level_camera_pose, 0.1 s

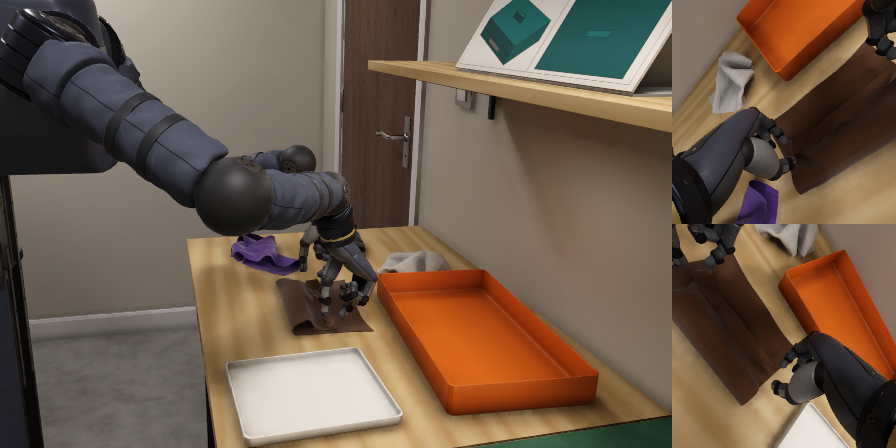R 8 477 1073, -30 94 -18, 79 35 50, 12, tips 15 28 124, 15 65 126, 6 44 74, -10 40 66, -22 39 59. L -38 477 1277, -34 94 -5, -93 -34 -12, 11, tips 15 -28 124, 15 -65 125, 6 -44 74, -10 -40 66, -21 -39 60. Base. Camera 520, 1 28 96, 100 -2 0
R502619518470594482579535550012t500500500i500500500m500500500r500500500l500500500 L491619569466594495407466488011t500500500i500500500m500500500r500500500l500500500 B500500500

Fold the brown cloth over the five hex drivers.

R502615518475596485582530548011t500499499r500500499 L490615572471596496405470488011i500501500
